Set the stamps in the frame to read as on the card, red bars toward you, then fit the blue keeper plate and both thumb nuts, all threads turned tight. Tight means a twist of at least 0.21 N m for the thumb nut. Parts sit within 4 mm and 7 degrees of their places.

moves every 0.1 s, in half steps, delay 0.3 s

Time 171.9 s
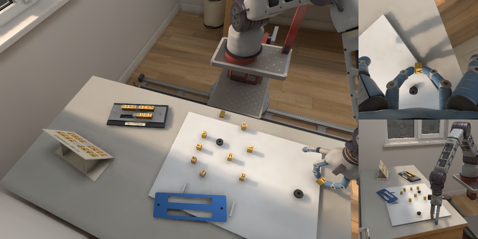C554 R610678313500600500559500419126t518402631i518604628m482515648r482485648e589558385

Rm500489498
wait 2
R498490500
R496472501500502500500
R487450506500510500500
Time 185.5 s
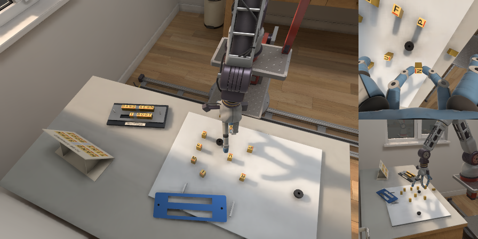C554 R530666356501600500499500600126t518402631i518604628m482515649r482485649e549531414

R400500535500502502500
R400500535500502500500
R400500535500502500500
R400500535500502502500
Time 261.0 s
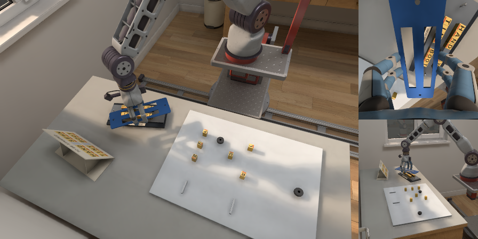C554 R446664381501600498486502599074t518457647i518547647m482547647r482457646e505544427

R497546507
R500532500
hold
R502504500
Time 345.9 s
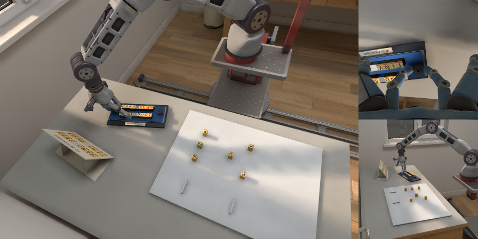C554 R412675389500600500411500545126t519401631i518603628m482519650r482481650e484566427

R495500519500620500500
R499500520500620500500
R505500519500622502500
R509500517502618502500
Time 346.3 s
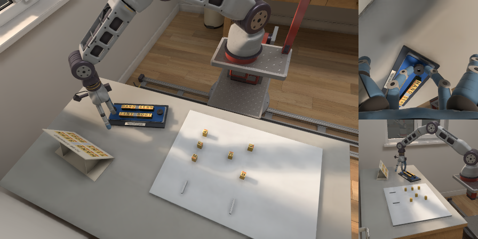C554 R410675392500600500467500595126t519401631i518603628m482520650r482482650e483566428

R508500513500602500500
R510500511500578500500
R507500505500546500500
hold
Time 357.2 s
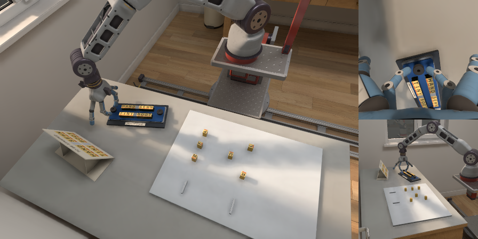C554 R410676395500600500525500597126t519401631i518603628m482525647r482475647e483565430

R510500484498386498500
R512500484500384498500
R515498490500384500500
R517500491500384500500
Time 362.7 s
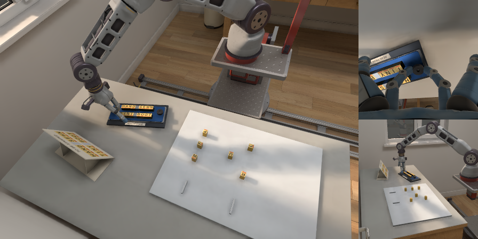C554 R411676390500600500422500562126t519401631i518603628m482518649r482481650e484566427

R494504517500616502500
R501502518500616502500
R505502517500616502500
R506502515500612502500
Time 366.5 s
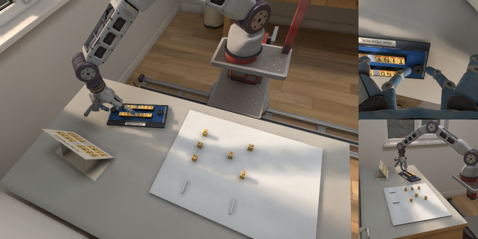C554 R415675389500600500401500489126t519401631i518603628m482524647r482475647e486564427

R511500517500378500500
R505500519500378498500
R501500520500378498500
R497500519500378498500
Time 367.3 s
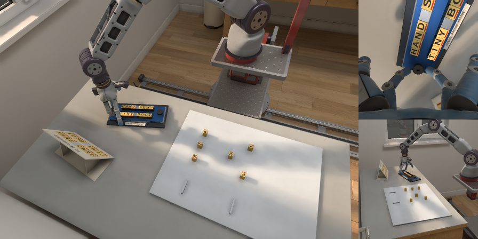C554 R418676395500600500541500409126t519401631i518603628m482524647r482475647e487560430

R481502507500382498500
R484502504500398500500
R488502502500420500500
R492502499500454500500
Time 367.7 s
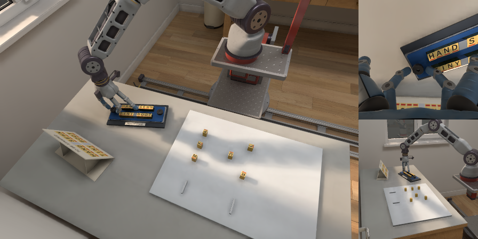C554 R416676398500600501593500463126t519401631i518603628m482524647r482475647e486560431

hold
hold
hold
Rm500491500r500509500
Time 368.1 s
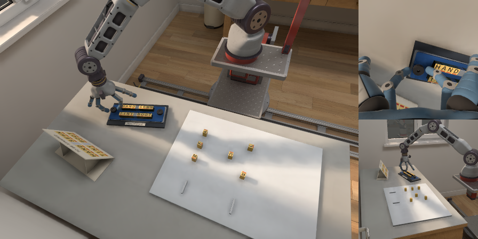C554 R413676398500600501598500520126t519401631i518603628m482524647r482475647e485562431

hold
Rm500490500r500509500
Rm500490499r500510499
Rm500489499r500510500
Rm500488498r500511499
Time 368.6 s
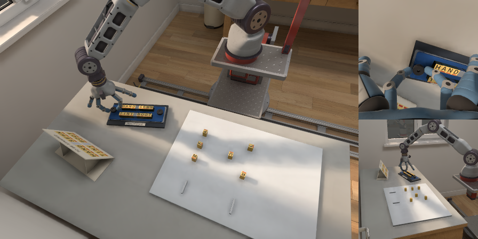C554 R413676398500600501598500520126t519401631i518603628m482521648r482480647e485562431

hold
hold
hold
R506504501500528500500
R510504500500562500500
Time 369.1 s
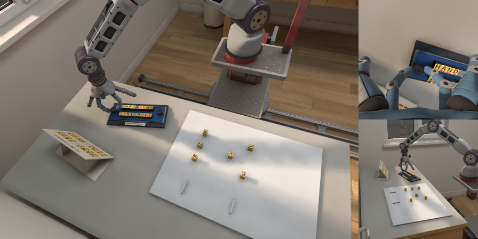C554 R413676398500600500598500520126t519401631i518603628m482520650r482481650e485562431

R516504498500592500500
R517504495500612500500
R519504491502622500500
R516504487502624500500
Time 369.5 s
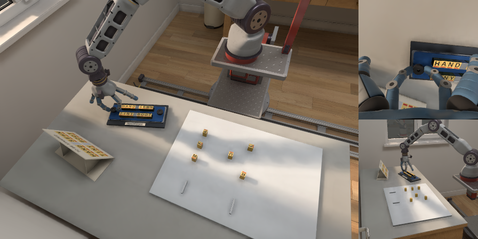C554 R414676398500600500600500492126t519401631i518603628m482520650r482481650e485561431

R512502484502624500500
R509502480500624500500
R505504479500622502500
R501502480500622502500
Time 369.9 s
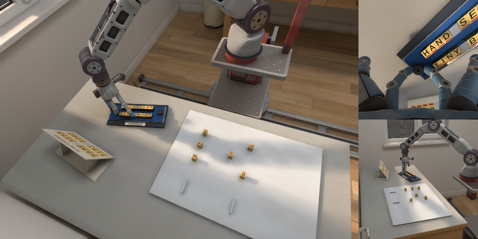C554 R418676397500600500559500419126t519401631i518603628m482519649r482481650e487560430

R495502481500622500500
R491502481500624500500
R487504484500622500500
R486504486500622500500
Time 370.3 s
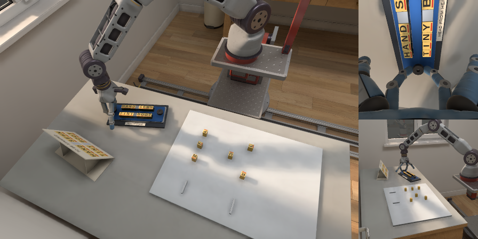C554 R419676393500600500474500403126t519401631i518603628m482519649r482481650e488560428

R482502491500622500500
R481502495500622502500
R480502499500622502500
R480502503500622502500
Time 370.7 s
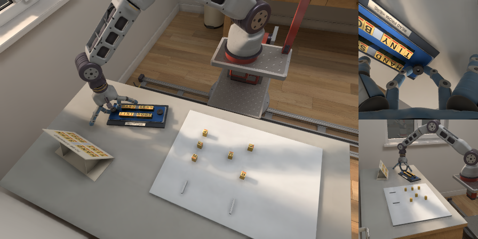C554 R416676390500600500409500459126t519401631i518603628m482518649r482480650e486563427

R481502507500622502500
R483502511500622502500
R488502514500622502500
R491502518500622502500
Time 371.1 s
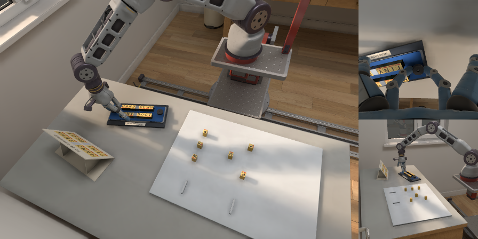C554 R411676390500600500416500554126t519401631i518603628m482518649r482480650e484566427

R495502519500622502500
R499502518500622502500
R503502518500622502500
R507502517500620502500
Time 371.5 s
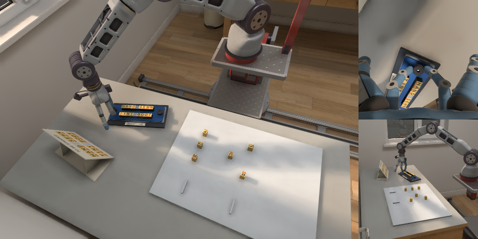C554 R409676393500600500477500597126t519401631i518603628m482518649r482481650e483567428

R508502515500602502500
R507502509500580500500
R505502505502546500500
hold
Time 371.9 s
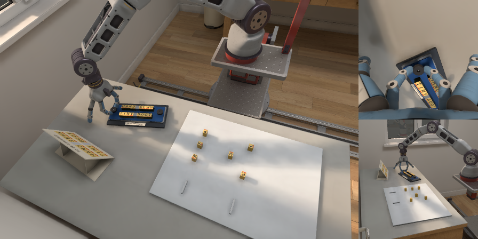C554 R411676397499600500565501576126t519401631i518603628m482519649r482481650e484564431

R500502500500502500500
hold
hold
Rm500505500r500495500
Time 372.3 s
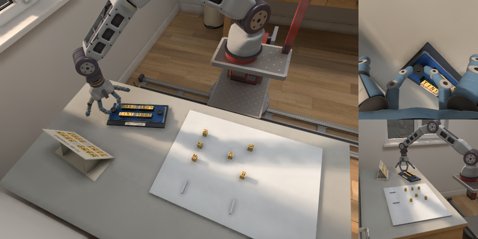C554 R411676398500600500579500561126t519401631i518603628m482519649r482481650e484564431

Rm500508500r500492500
Rm500510500r500490500
Rm500505500r500495500
Rm500500498r500500498
Rm500497498
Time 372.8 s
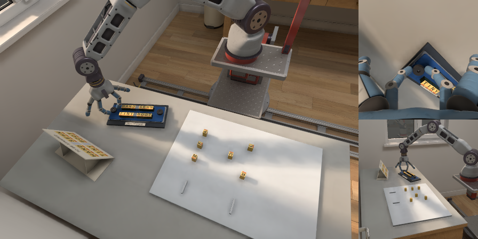C554 R411677398500600500579500561126t519401631i518603628m482524649r482477650e484564431

Rr500502498
Rm500499499
Rr500500499
Rm500500499
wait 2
R497498496500474500500
R495498493500444500500
R492498489500414500500
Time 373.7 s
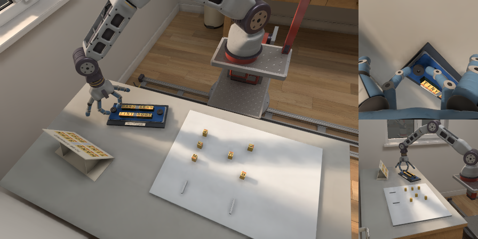C554 R411677398500600500579500561126t519401631i518603628m482524647r482476647e484564431

R492498487500396500500
R493498483500386498500
R497498480500384498500
R501500482498384500500
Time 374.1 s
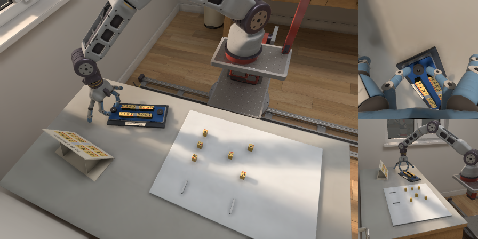C554 R410676396499600500544500590126t519401631i518603628m482525647r482476647e483565430

R506500483498384500500
R510500484500384498500
R512500484500384498500
R515500490500384500500
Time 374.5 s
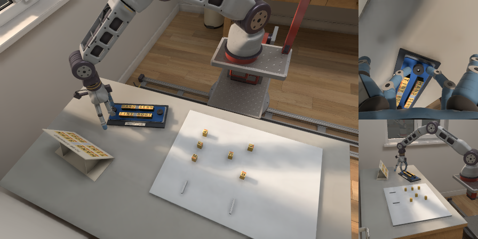C554 R410676392499600500463500593126t519401631i518603628m482525647r482476647e483566428

R517498493498384500500
R517498495500384498500
R518500499500384498500
R519502503500384498500
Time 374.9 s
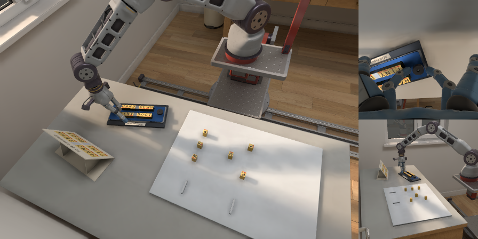C554 R413676389500600500406500534126t519401631i518603628m482525647r482476647e484566427

R517498507500386498500
R516500510500386498500
R512498512498384500500
R509500517498384498500
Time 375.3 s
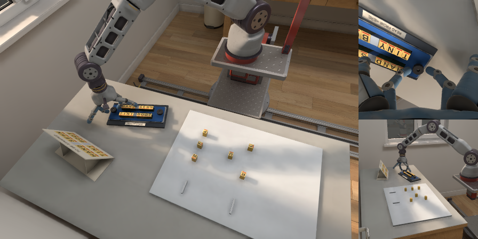C554 R416676390500600500412500453126t519401631i518603628m482525647r482476647e486563427

R507500517500384498500
R503502518500384500500
R499500518500384500500
R493500519500384500500
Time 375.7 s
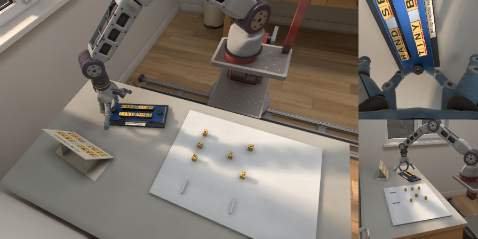C554 R419676393501600500476500403126t519401631i518603628m482525647r482476647e488560428

R491502518500384498500
R488502514500384498500
R487502510500388500500
R487502506500404500500
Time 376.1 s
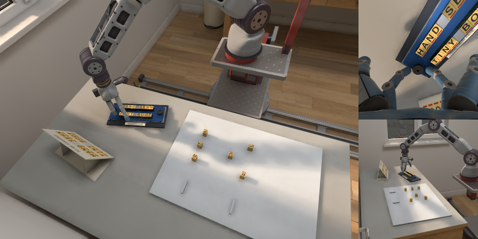C554 R418676396500600500556500417126t519401631i518603628m482525647r482476647e487559430

R488502504500426500500
R492502503500458500500
hold
hold
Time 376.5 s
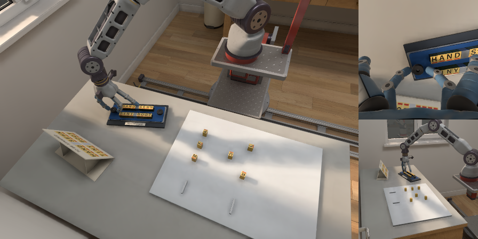C554 R415676398500600500597500477126t519401631i518603628m482525647r482476647e486561431

hold
Rm500491501r500509500
hold
Rm500491500r500510500
Rm500489498r500510499
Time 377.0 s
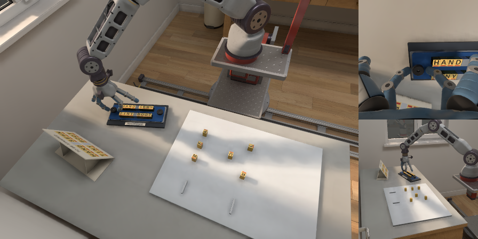C554 R415676399500600500599500489126t519401631i518603628m482524647r482476647e485561431

Rm500488498r500511499
Rr500512498
Rm500488497
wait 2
R506504497500528500500
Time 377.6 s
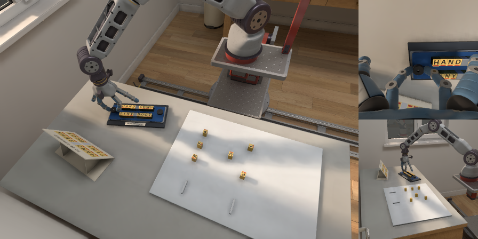C554 R415676399500600500599500489126t519401631i518603628m482519649r482481649e486561431

R510504497500558500500
R513502494502588500500
R515502490502606500500
R514502486500616500500
R511502482500620502500
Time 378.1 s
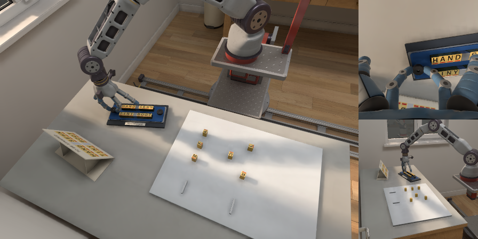C554 R416676398500600500595500470126t519401631i518603628m482519649r482481649e486560431

R507502481500620500500
R503502479500620500500
R499504480500620500500
R495504481500618500500
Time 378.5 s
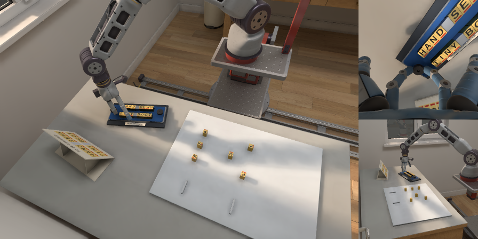C554 R418676396500600500545500411126t519401631i518603628m482519649r482481649e487559430

R491502483500618500500
R487502484500620500500
R484504486500620500500
R482504491500616502500
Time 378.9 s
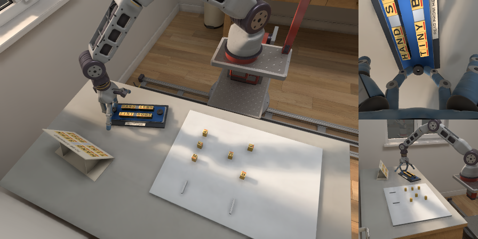C554 R418676392500600500462500407126t519401631i518603628m482518649r482481649e487561428

R485502494500598502500
R488502498500576500500
R492502499500544500500
hold
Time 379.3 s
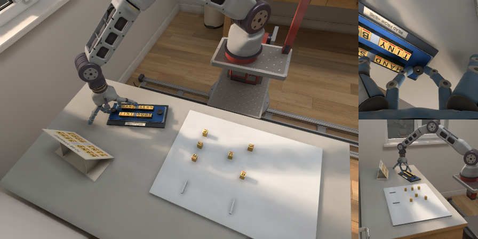C554 R415676389500600500403500476126t519401631i518603628m482518649r482481650e486564426

hold
hold
Rm500509500r500494500
Rm500510500r500491500
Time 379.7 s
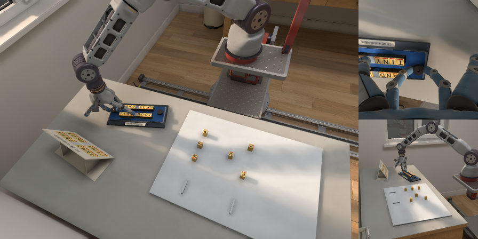C554 R414676389500600500400500502126t519401631i518603628m482518649r482481650e485565426

Rr500489500
Rm500505499r500494499
Rm500499498r500501498
Rr500504498
Rm500498499
